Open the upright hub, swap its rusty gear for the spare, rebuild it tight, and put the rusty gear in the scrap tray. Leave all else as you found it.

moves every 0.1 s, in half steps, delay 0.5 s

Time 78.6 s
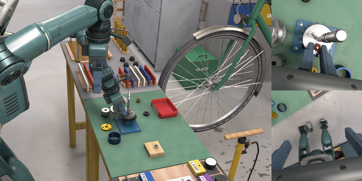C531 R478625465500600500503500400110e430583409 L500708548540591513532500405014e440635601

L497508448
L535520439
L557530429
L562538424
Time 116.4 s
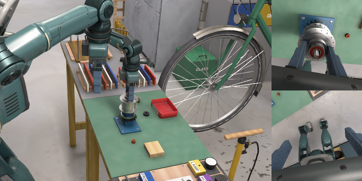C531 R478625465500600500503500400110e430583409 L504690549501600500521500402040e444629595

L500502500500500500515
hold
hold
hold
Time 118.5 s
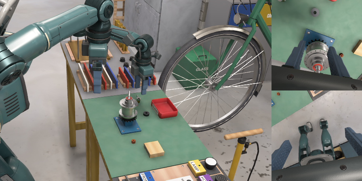C531 R478625465500600500503500400110e430583409 L517689561500600499549499413046e447631591

L501560501501482499500
L500540500500492500500
L500520500
hold
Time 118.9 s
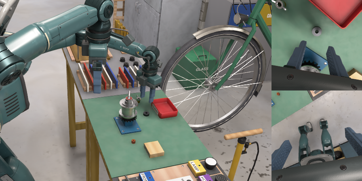C531 R478625465500600500503500400110e430583409 L524705568500600499572499431042e452640586

hold
hold
hold
L500510500
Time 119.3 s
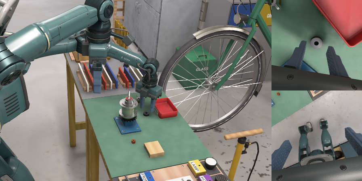C531 R478625465500600500503500400110e430583409 L525718569500600500581500442042e454646584

L500520500
L500524500
L500522500
L500514500
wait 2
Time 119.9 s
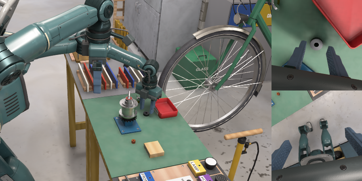C531 R477625465500600500503500400110e430583409 L525720569500600500581500442042e454647584

L500500500500500500474
hold
hold
hold
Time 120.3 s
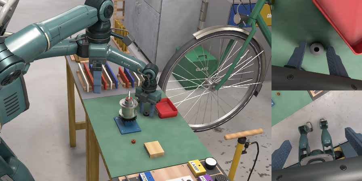C531 R478625465500600500503500400110e430583409 L525724569500600500581500442042e454650583

hold
hold
hold
hold
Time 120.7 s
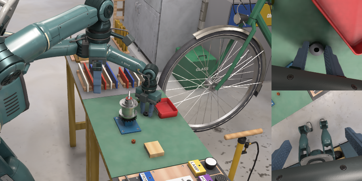C531 R478625465500600500503500400110e430583409 L525724570500600500581500442027e454650583

L500486500
L500470500500498500500
L500448500500488500500
L500430500500480500500e496456507
L500422500500472500500
L500422500500466500500
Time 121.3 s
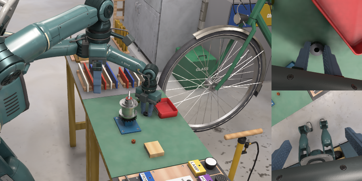C531 R478625465500600500503500400110e430583409 L525724569500600500581500442026e454650583

L500424500500462500500
L500424497500462500500
L497428497500464500500
L494432494500464500500
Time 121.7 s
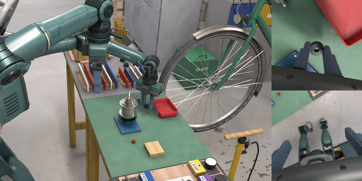C531 R478625465500600500503500400110e430583409 L525712569500600500587499451026e453644585

L490438490499462501500
L483446485499462501500
L478454480500464500500
L474460475500464500500
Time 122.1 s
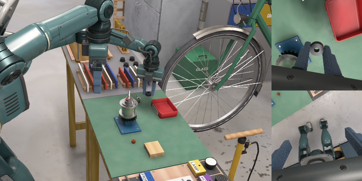C531 R478625465500600500503500400110e430583409 L525697569501600500596499474026e452635585

L465468470500464500500
L461476465499462501500
L457484461499462501500
L453490454499464501500
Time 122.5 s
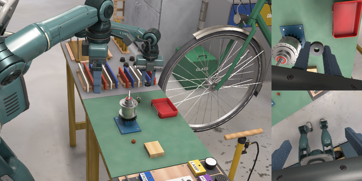C531 R478625465500600500503500400110e430583409 L522682567501600499600499505026e450628586

L450498454500466500500e481478509
L453506457500468500500
L468514470499478501500
L483522485499488501500
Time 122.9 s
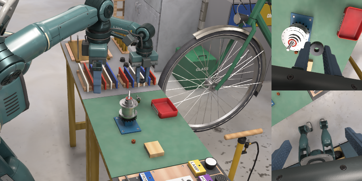C531 R478625465500600500503500400110e430583409 L515675560501600500595499533026e446623589

L496518496
L500506500
hold
hold
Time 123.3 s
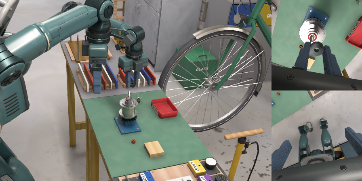C531 R477625465500600500503500400110e430584409 L505676550501600500584499554026e442618592

L500512500
L500524500
L499536501
L500540500
L500536500
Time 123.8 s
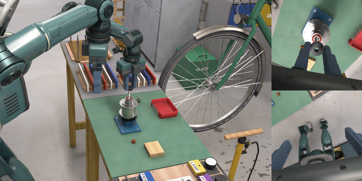C531 R478625465500600500503500400110e430584409 L504678549501600500582500557026e442619592

L500524500
L500512500
hold
hold
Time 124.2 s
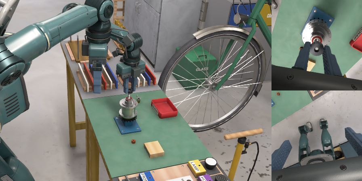C531 R478625465500600500503500400110e430584409 L503683549501600500582500557026e443621593

hold
L500504500500546500500
L500504500500592500500
L500504500500610500500
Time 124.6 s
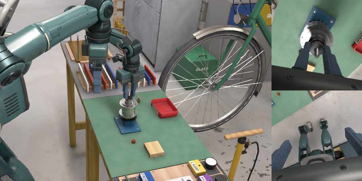C531 R477625465500600500503500400110e430584409 L504688549501600500582500557026e443623593

L500504500500610500500e500506503
L500504500500610500500
L500504500500610500500
L500504500500610500500
L500504500500610500500
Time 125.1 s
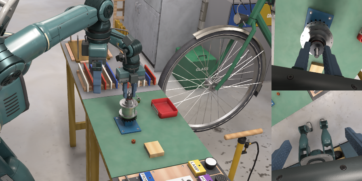C531 R477625465500600500503500400110e430584409 L504688549501600500596500527026e443625593

L500504500500612500500
L500504500500612500500
L500502500500612500500e499502501
L500502500500610497500
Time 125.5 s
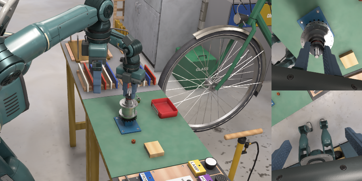C531 R477625465500600500503500400110e430584409 L504688549500600499585499448026e444626594

L500502500500610497500
L500502500500610500500
L500502500500612500500
L500502500500610500500
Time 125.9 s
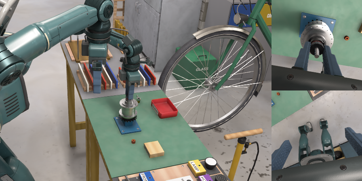C531 R477625465500600500503500400110e430584409 L504688549500600500520500402026e444629595

L500502500501608499500
L500502500501608499500e500500500
L500502500500610500500
L500502500500610500500
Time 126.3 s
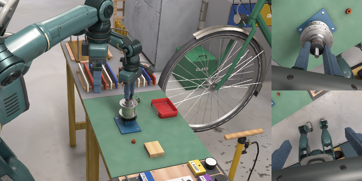C531 R477625465500600500503500400110e430584409 L504688549500600499442500419026e444631595

L500502500501608499500
L500500500501610499500
L500500500500608500500
L500500500500608500500e500500500
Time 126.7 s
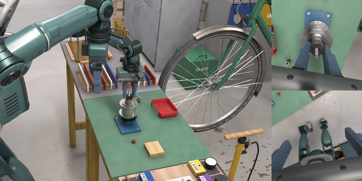C531 R477625465500600500503500400110e430584409 L504688549500600499401500488026e444632595

L500500500500610500500
L500500500500610500500
L501500499500610500500
L501500499500602500511
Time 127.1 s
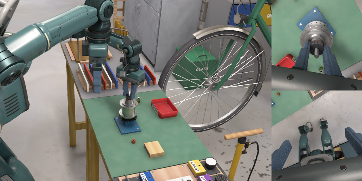C531 R478625465500600500503500400110e430584409 L504689549500600500424500565026e444634596

L501500499499564499500
L500500500500522500500
hold
L500500500500492500500
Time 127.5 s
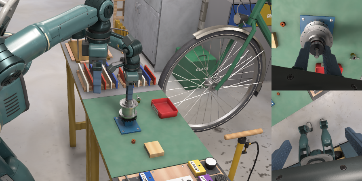C531 R478625465500600500503500400110e430584409 L504689549500600500496500600026e444635596

L500500500500454500500
L500500500500412500500e496488501
L500500500500392500500
L500500500500390500500
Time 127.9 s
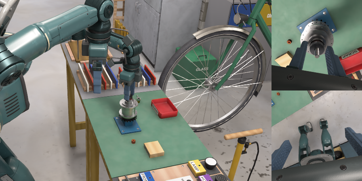C531 R478625465500600500503500400110e430584409 L504689549500600499543500590037e445636596

L500500500500390500500
L500500500500388500500
L500500500500388500500
L500500500500388500500e497488500
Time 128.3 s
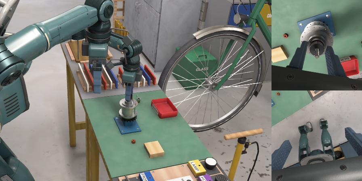C531 R478625465500600500503500400110e430584409 L504689549500600499510500599037e445635596

L500500500500388500500
L500500500500388500500
L500500500499388499500
L500500500499390499500
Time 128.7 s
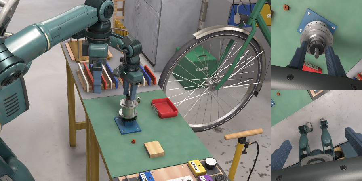C531 R478625465500600500503500400110e430584409 L504689549500600500434500575037e444634596

L500502500499390501500e499490499
L500502500499390501500
L500500500500388500500
L500500500500388500500
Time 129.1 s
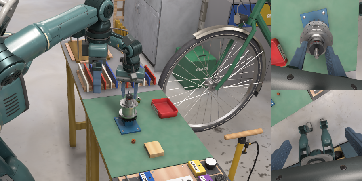C531 R477625465500600500503500400110e430584409 L504689549500600500400500500037e444632595

L500500500500388500500
L500500500500388500500e499484496
L500500500500390500500
L500500500500396500500
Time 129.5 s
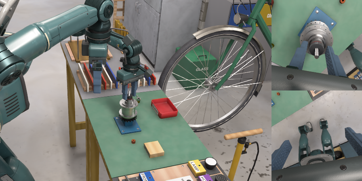C531 R478625465500600500503500400110e430584409 L504689549500600499433500426037e444631595

L500500500499436501500
L500500500499476501500
L500500500500496500500
L500500500500500500479
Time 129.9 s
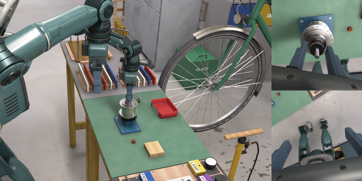C531 R478625465500600500503500400110e430584409 L504689549501600500510500401037e444629595

hold
hold
hold
hold
